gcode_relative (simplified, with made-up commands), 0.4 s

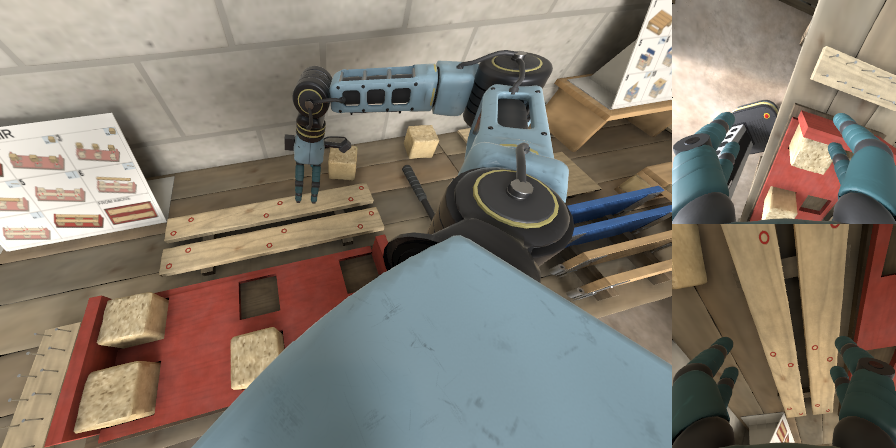R 441 -321 126, 10 13 -99, -72 70 2, 106, tips 19 -61 131, 19 61 131, -19 61 131, -19 -61 131. L 344 363 158, 0 0 -100, 96 -27 0, 103, tips 19 59 131, 19 -59 131, -19 -59 131, -19 59 131. Base. Head -48 57. Camera 99 -52 585, 36 -40 -84, -74 -67 0

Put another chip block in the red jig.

T1 G91 G1 X20.7 Y-88.1 Z1.2 A-3.2 B2.7 C-3.4 S105.6
T2 G91 G1 X0.0 Y0.0 Z0.0 A0.0 B0.0 C0.0 S102.4
